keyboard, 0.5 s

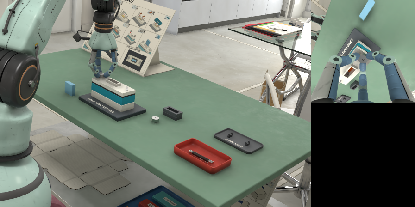R -132 548 1486, 1 100 0, 60 -1 80, 19, tips 0 -18 146, 16 8 146, -15 8 146. Base. Camera 629, 4 40 92, 99 -10 0

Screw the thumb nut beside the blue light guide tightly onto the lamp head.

> a1 e60 x15
